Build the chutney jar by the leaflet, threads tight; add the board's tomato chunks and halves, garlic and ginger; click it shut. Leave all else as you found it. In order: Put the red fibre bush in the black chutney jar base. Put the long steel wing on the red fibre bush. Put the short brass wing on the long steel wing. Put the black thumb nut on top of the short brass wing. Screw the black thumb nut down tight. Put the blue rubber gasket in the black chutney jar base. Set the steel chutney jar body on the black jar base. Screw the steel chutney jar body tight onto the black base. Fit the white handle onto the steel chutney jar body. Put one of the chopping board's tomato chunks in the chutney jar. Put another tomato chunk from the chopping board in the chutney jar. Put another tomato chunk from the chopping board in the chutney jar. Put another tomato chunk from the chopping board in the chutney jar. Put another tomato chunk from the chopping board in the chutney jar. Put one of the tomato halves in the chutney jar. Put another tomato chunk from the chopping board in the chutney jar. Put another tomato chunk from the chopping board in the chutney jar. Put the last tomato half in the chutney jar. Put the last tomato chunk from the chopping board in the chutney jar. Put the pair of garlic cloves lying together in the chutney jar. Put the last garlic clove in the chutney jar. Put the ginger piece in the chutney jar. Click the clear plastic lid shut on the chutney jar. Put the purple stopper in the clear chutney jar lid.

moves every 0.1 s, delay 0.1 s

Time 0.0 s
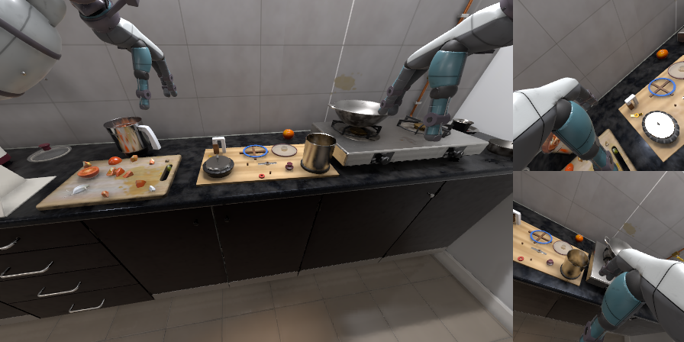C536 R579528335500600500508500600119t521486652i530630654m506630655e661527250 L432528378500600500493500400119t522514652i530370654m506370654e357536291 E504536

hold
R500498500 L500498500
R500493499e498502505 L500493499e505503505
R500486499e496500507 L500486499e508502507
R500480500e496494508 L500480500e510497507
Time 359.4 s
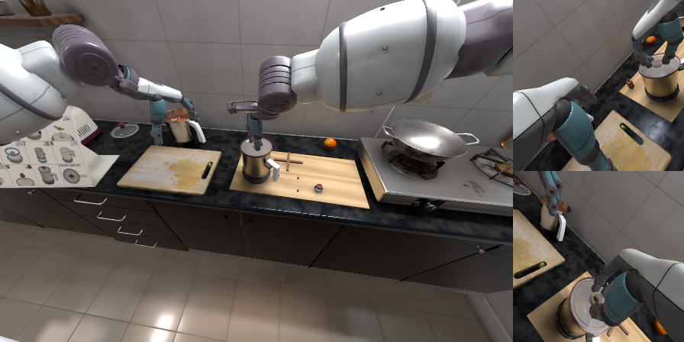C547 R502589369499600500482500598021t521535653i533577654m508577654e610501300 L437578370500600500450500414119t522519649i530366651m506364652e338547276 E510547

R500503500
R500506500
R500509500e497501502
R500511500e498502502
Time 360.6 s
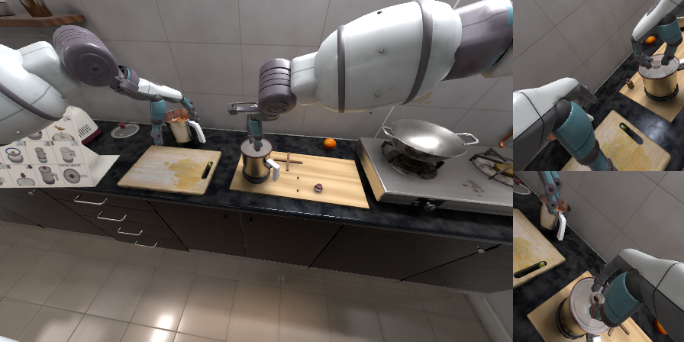C547 R502590369499600500483500598021t521535652i534577654m508577654e610501300 L437578370500600500450500414119t522519649i530366651m506364652e338547276 E510547

R500496499
R499496500
R500496500500500500500
hold
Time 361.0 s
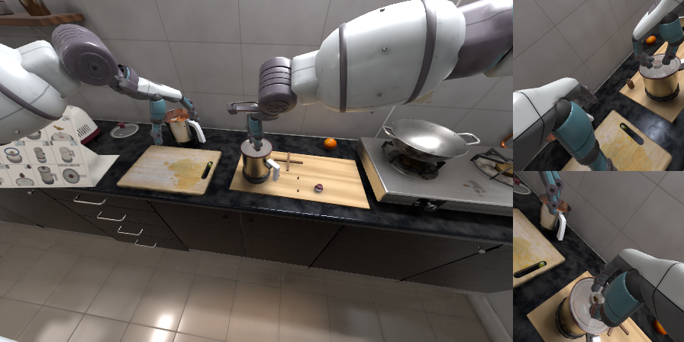C547 R502590368499600500482500598021t521535653i534577654m508577654e610501300 L437578370500600500450500414119t522519649i530366651m506364652e338547276 E510547

R500497500
hold
hold
hold
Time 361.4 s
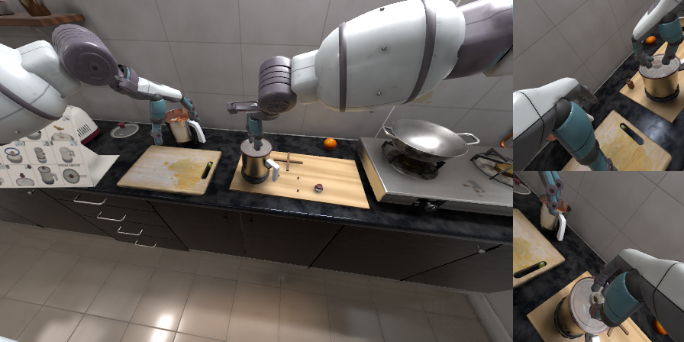C547 R502590369499600500482500598021t521535653i534577654m508577654e610501300 L437578370500600500450500414119t522519649i530366651m506364652e338547276 E510547

hold
Rt501516496i499493498m500493497
Rt500505499i500498499m500498499
Rt500499500i500501500m500501500
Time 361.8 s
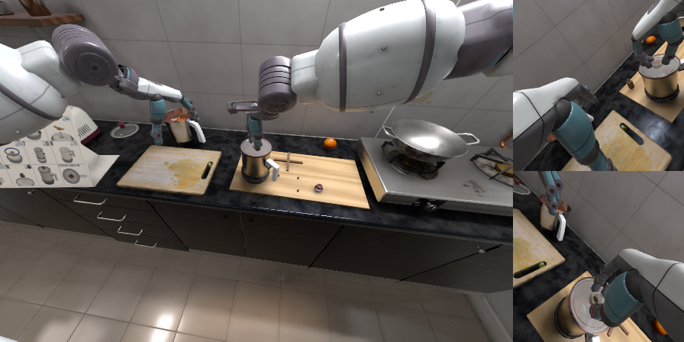C547 R502590369499600500482500598022t521534653i534577654m509578654e610501300 L437578370500600500450500414119t522519649i530366651m506364652e338547276 E510547

hold
Ri500501500m500501500
Rt500499500m500501500
Rt500497500i500503500m500504500
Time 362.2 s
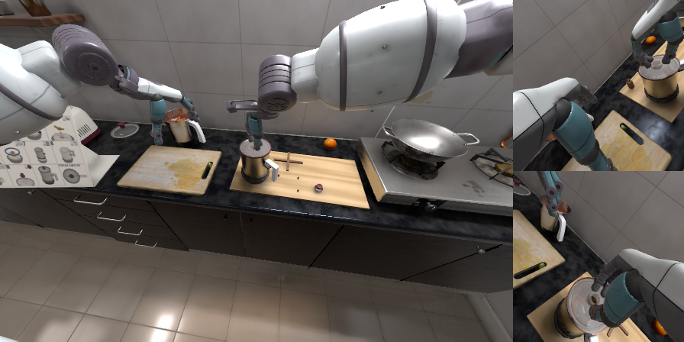C547 R502589369499600500482500598025t521534653i535580654m509579654e610501300 L437578370500600500450500414119t522519649i530366651m506364652e338547276 E510547

Rt500493500i499508500m500508500
Rt500495500i499510500m500508500
Ri499507500
Ri500502500
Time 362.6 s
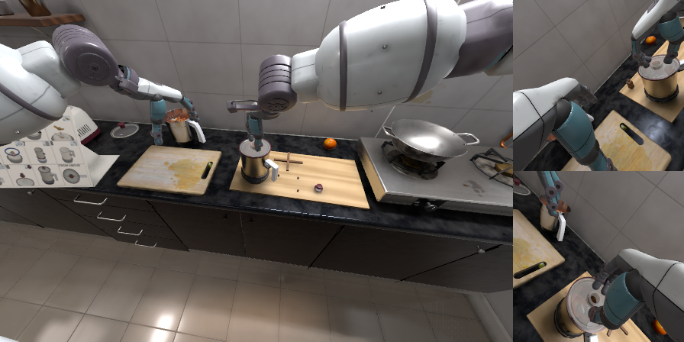C547 R502589369499600500482500598039t521528653i534589654m509587654e610501300 L437578370500600500450500414119t522519649i530366651m506364652e338547276 E510547

hold
R500498500
R500489500e499491497
R504481499e502486493
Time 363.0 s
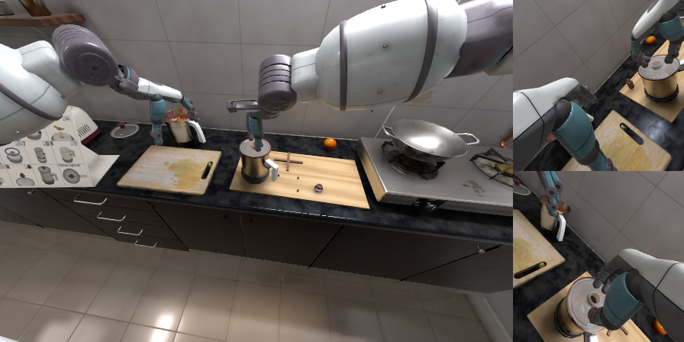C547 R502587369499600500482500598040t521528653i534588654m509588654e610499299 L437578370500600500450500414119t522519649i530366651m506364652e338547276 E510547

R517481494e514489486
R532490489e528496479
R544505486e539505474
R550518485e541513473
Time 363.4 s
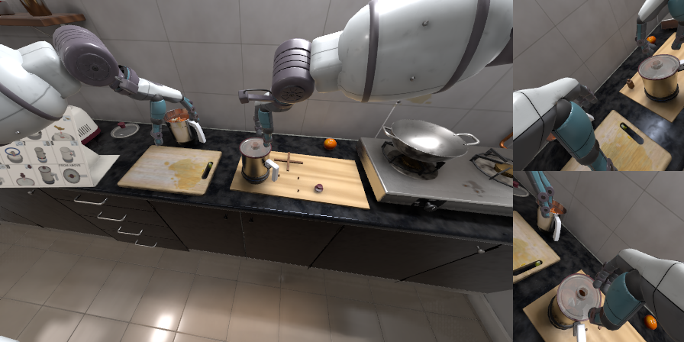C547 R514583365499600500483500598040t521528653i534588654m509588654e620497291 L437578370500600500450500414119t522519649i530366651m506364652e338547276 E510547

R552525484e542518471
R551525484e540518469
R550525483e538518467
R550524483500500499500e536516465
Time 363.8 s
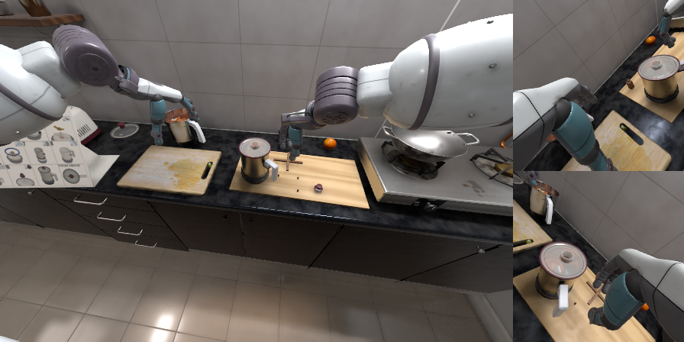C547 R538595357499600500482500598040t521528653i534588654m509588654e638505277 L437578370500600500450500414119t522519649i530366651m506364652e338547276 E510547

R550524484e534519464
R548526485e532521464
R540530487e523520472
R530532491
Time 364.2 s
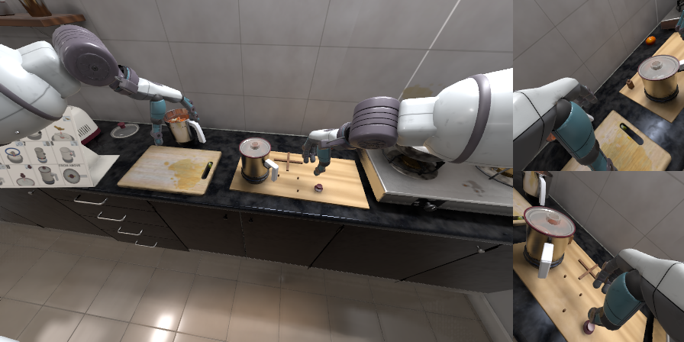C547 R555605351500600500482499598040t521528653i534588654m509588654e650513263 L437577370500600500450500414119t522519649i530366651m506364652e338547276 E510547

R520533494
R513529496
R507519498
R502508500
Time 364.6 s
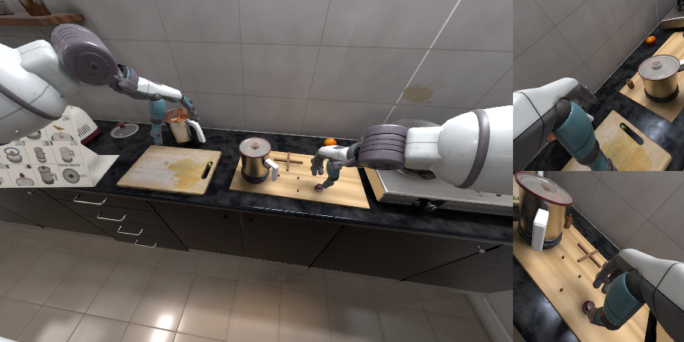C547 R561617349500600500482500598040t521528653i534588654m509588654e654521259 L437577370500600500450500414119t522519649i530366651m506364652e338547276 E510547

hold
hold
R500500500
hold
R501502500t500501500i500499500m500498500
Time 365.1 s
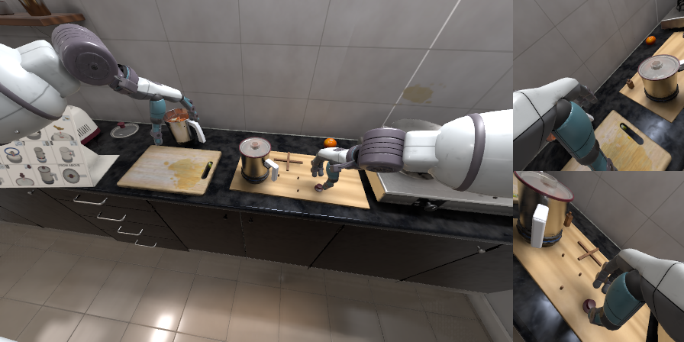C547 R561617349500600500482500598040t521528653i534588654m509588654e654521259 L437577370500600500450500414119t522519649i530366651m506364652e338547276 E510547

R501506499t501502500m500499500e499500502
R501511498t501510499i499496500m500496499
R500512499t500499500i500501500m501500500
R500514499t501507499i499497499m500496499
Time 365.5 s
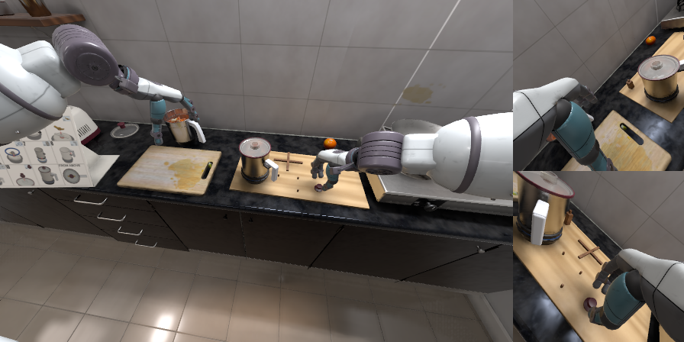C547 R562620349500600500482500598033t522533652i533586654m509585654e654523260 L437578370500600500450500414119t522519649i530366651m506364652e338547276 E510547

R500513500t500496501i501500500m500501501
R500512500t500498501i500499501
R500506500i500501501
R500502500
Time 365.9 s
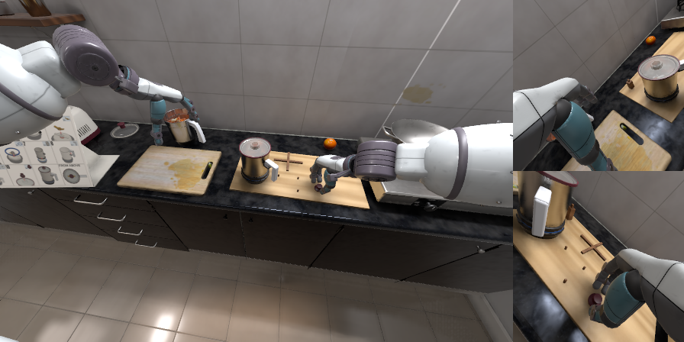C547 R562625349500600500483500598035t522531653i534586655m509586655e654525261 L437578370500600500450500414119t522519649i530366651m506364652e338547276 E510547

hold
hold
Rt500503500i500497500m500498500
Rt500506500i500494500m500495500
Rm500495500
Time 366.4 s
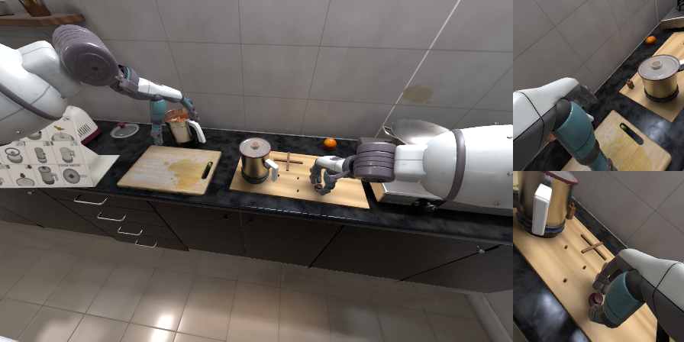C547 R562626349500600500482500598029t522534653i533583655m509583655e654526261 L437578370500600500450500414119t522519649i530366651m506364652e338547276 E510547

Rt500505500i500494500m500495500
Rt500504500i500494500m500495500
Rt500504500i500494500m500495500
Rt500504500i500494500m500494500
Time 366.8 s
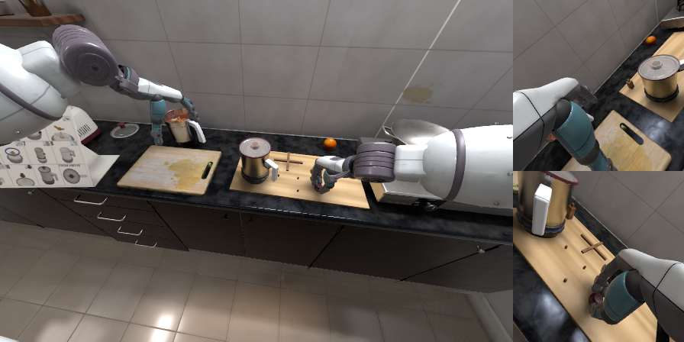C547 R562626349500600500482500598018t522538653i533576655m509578655e654526261 L437578370500600500450500414119t522519649i530366651m506364652e338547276 E510547

Rt500504500i500494500m500494500
Rt499500500i500494500m500499500
Ri500493500m500500499
Rt500509497i500496498m500494497
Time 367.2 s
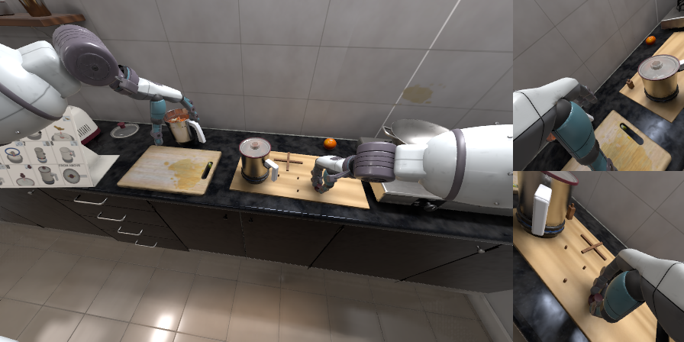C547 R562625349500600500482500598015t521538654i534570656m509576655e654526261 L437578370500600500450500414119t522519649i530366651m506364652e338547276 E510547

Rt502520494i499493497m500490496
R500499500t503524492i498492496m499488495
R500493500t503522493
R499487500m499486494e499490499
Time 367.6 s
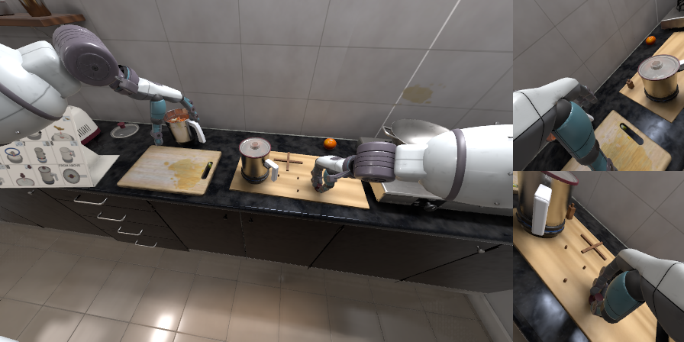C547 R562625349500600500483500598011t521542653i534570655m509576656e654525261 L437578370500600500450500414119t522519649i530366651m506364652e338547276 E510547

R495482502t503520494e497486502
R489478504i498491496
R480473507
R472469510
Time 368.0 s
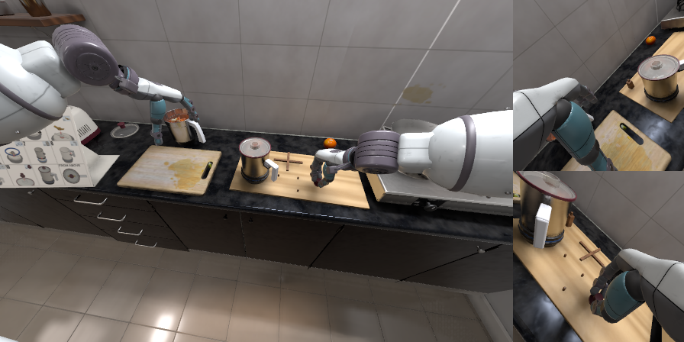C547 R557615350500600500483500598011t521542653i534571654m509577656e652519263 L437578370500600500450500414119t522519649i530366651m506364652e338547276 E510547

R463467512e477476527
R457465514e472473531
R454465515e469475532
R455465514e467476530
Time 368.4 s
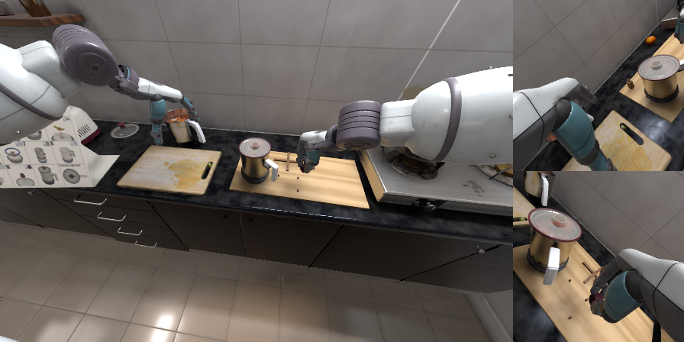C547 R540601356500600500482500598011t521542653i534571654m509577656e641509275 L437578370500600500450500414119t522519649i530366651m506364652e338547276 E510547

R456465514t504519494e466477528
R455464514e465477526
R455465515e464479525
R456467515e463480523
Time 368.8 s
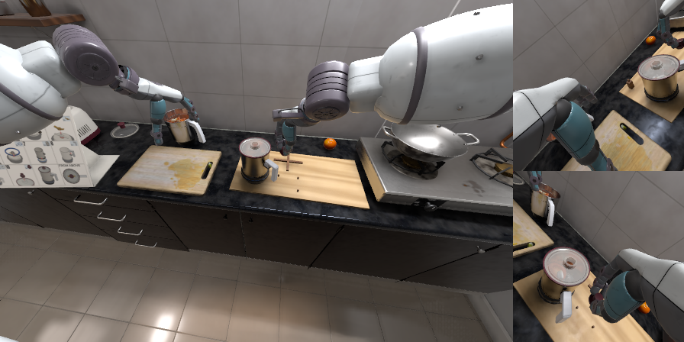C547 R519584363500600500483500598011t522542653i534571654m509576656e626500287 L437578370500600500450500414119t522519649i530366651m506364652e338547276 E510547

R457472514e464482521
R460481513e466488520
R468497511e473497518
R479511507t504520493i498490496m499484492
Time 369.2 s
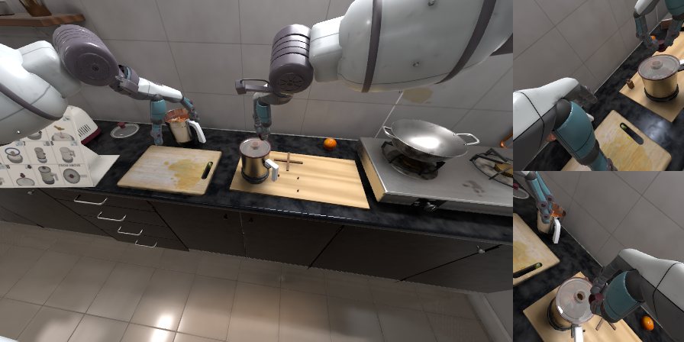C547 R504579368500600500482500598011t522542653i534571654m509576656e612494296 L437578370500600500450500414119t522519649i530366651m506364652e339547276 E510547

R490512503
R498505501t504519494m499485493
R501501500t503519494
hold
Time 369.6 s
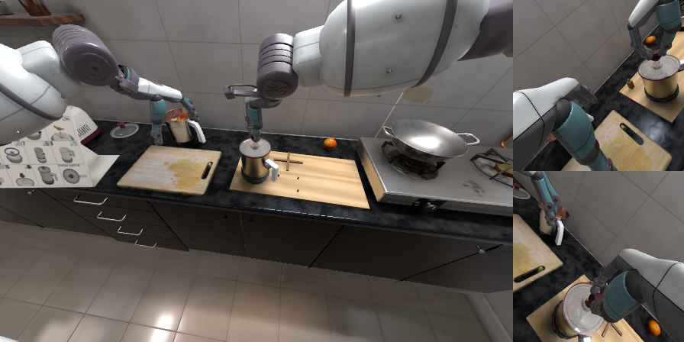C547 R502581369500600500482500598011t522542653i534571654m510576656e610496298 L437578370500600500450500414119t522519649i530366651m506364652e338547276 E510547

hold
hold
R499505499505500500500
R497510498509500501500
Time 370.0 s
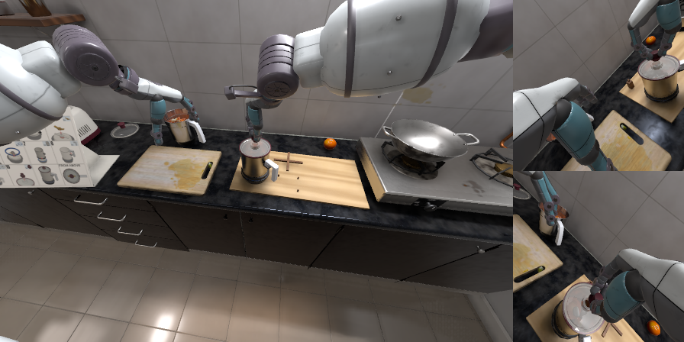C547 R502583369500600505483495598011t522542653i534571654m510576656e610497298 L437578370500600500450500414119t522519649i530366651m506364652e338547276 E510547

R498510497507500501500t503520493m498484492
R499507499t503519494
R499505500
R499506500m499485493
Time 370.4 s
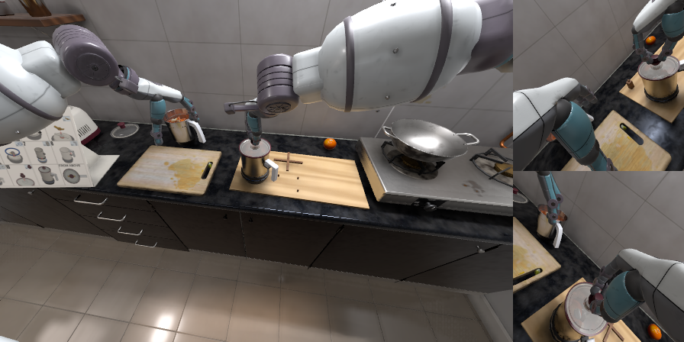C547 R501585368499600509483491598011t523542653i534571654m508575655e611499299 L437578370500600500450500414119t522519649i530366651m506364652e338547276 E510547

R500504500e497499501
hold
R500501500t503520493
Rt502519494i498490497
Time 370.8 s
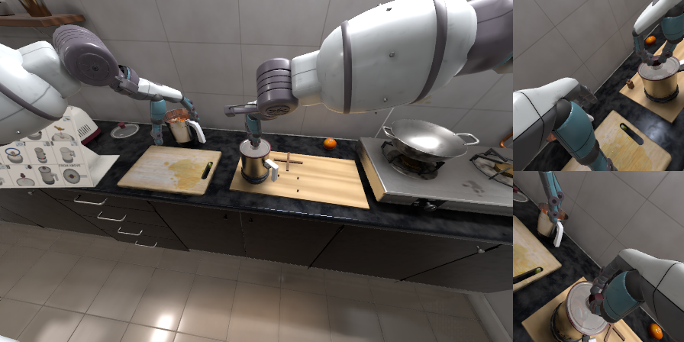C547 R501586369499600509483491598011t523542653i534571654m508575655e610499299 L437578370500600500450500414119t522519649i530366651m506364652e338547276 E510547

Rt503522493i497489496m500484492
Rt503524491i497488495m500483491
Rt503527490i497486494m499481490
R500504500i497486495
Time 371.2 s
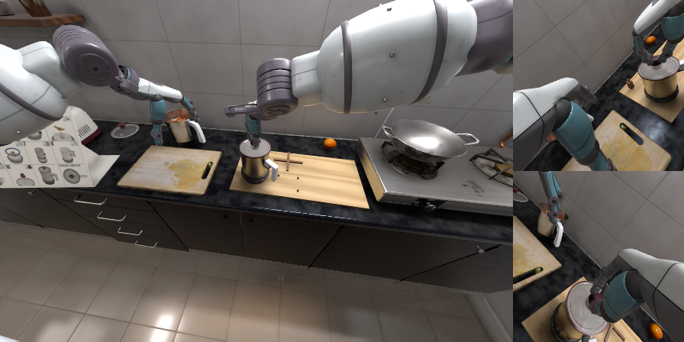C547 R501586369499600509483491598011t523542653i534571654m509576655e610499299 L437578370500600500450500414119t522519649i530366651m506364652e338547276 E510547

R499508500
R500511500
R500514500
R501516500t502528490m500484493
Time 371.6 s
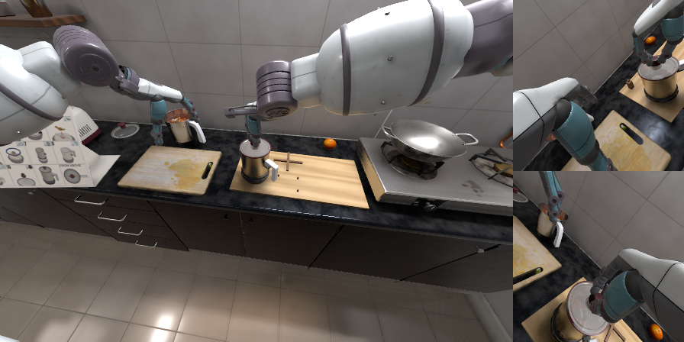C547 R501587369499600510483490598011t522542653i534571655m508576655e610500300 L437578370500600500450500414119t522519649i530366651m506364652e338547277 E510547

R500516501
R500513501
R501510501
R501505501
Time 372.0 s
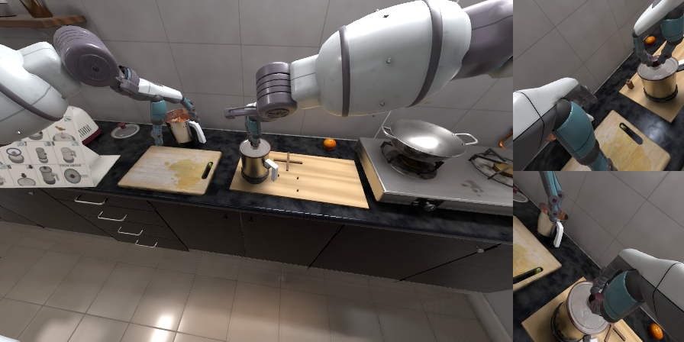C547 R501587369499600510483490598010t522542653i534571655m508576655e610500300 L437578370500600500450500414119t522519649i530366651m506364652e338547277 E510547

R500500501e499496499
R500499501
R500499501500500500500
Rt502525491i497487495m500485493
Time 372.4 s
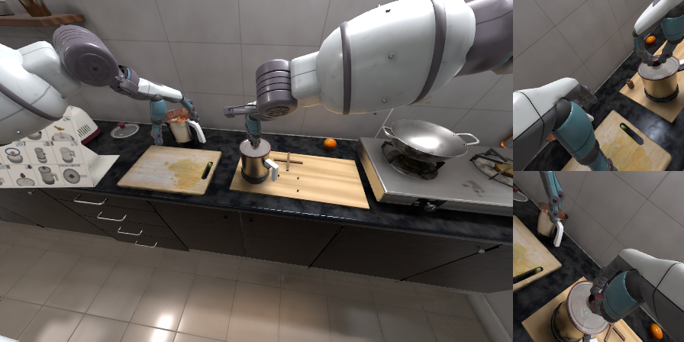C547 R501587368500600509483491598011t522543653i534571655m508576656e610499299 L437578370500600500450500414119t522519649i530366651m506364652e338547276 E510547

Rt502522492i498488495m500486493
Rt502519494i498490496m500487494
Rt502522492i497489495m500486493
Rt501518494i497491497m500489495
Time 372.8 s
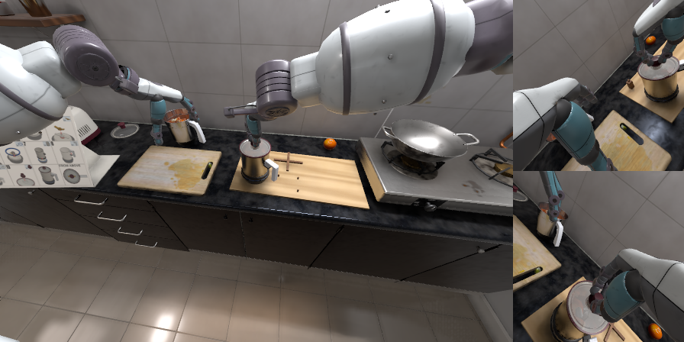C547 R501587368500600509483491598011t522542653i534571655m509576656e610499299 L437578370500600500450500414119t522519649i530366651m506364652e338547276 E510547

Rt500506498i499497499m500496498
Rt500499500i501500500m500501500
hold
Rt500499500i500501500m500501500
Rm500502500
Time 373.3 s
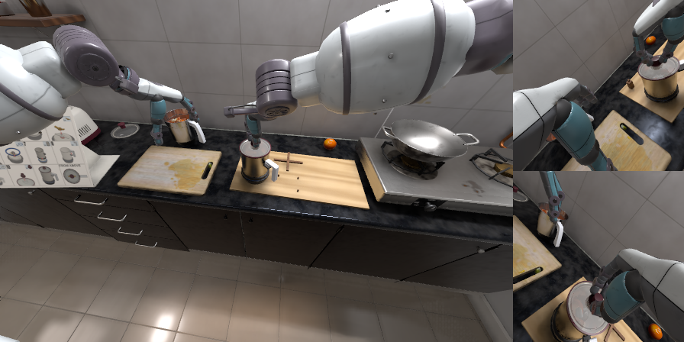C547 R501586368500600509483491598015t522539653i535573655m509577656e610499299 L437578370500600500450500414119t522519649i530366651m506364652e338547276 E510547

Rt500498500i500503500m500504500
Rt500494500i500509500m500506500
Rt500489499i499512499m500507499
Rt500489500i499511500m500506499
Rt500495500
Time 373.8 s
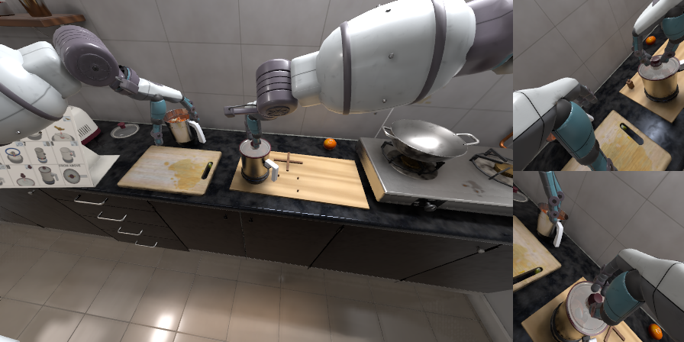C547 R501586369499600509483491598030t522532653i534582654m509584655e610499299 L437578370500600500450500414119t522519649i530366651m506364652e338547276 E510547

hold
R500498500
R500487500t500501500
R502475499
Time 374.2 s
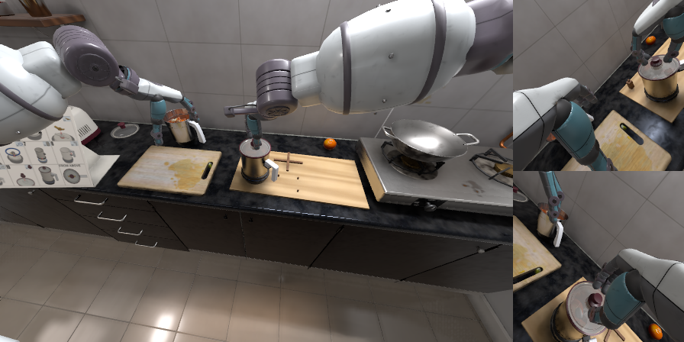C547 R501584368499600509483491598037t522529653i534586655m509587655e610498298 L437578370500600500450500414119t522519649i530366651m506364652e338547276 E510547

R511473495e511485486
R522477490e519486480
R535484485e532493473
R545487481e540497466
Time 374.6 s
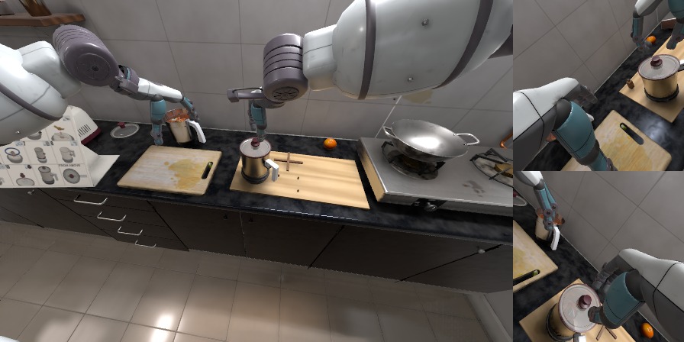C547 R507575366500600509483491598036t522529653i534586655m509587655e619493290 L437578370500600500450500414119t522519649i530366651m506364652e338547276 E510547

R550491479e543501462
R549490479e542501459
R548491479e540502457
R545491481e537505458
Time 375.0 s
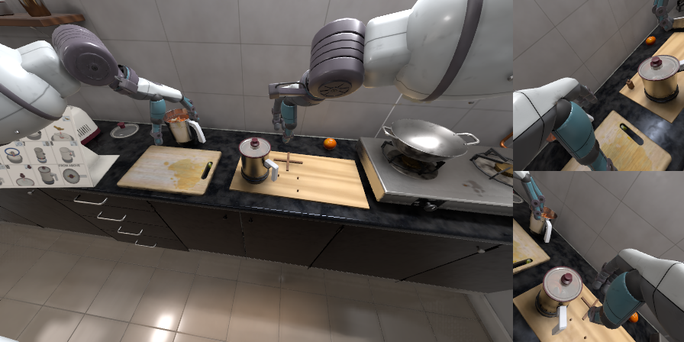C547 R530570355499600510483490598036t522529653i534586655m509587655e636494273 L437578370500600500450500414119t522519649i530366651m506364652e338547276 E510547

R531494487e524505471
R515498494e511502486
hold
R499500501
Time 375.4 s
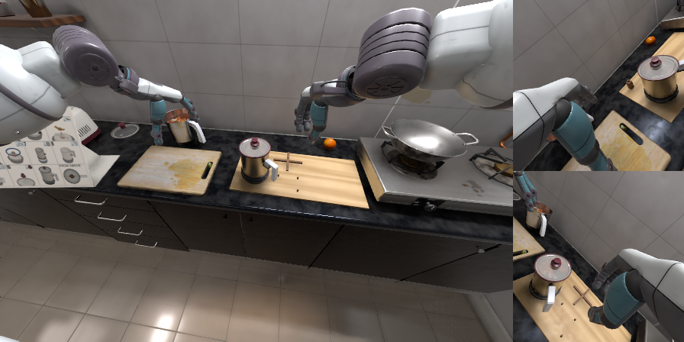C547 R539569352499600510483490598036t522529653i534586655m509587655e643495264 L437578370500600500450500414119t522519649i530366651m506364652e338547276 E510547

hold
hold
hold
hold
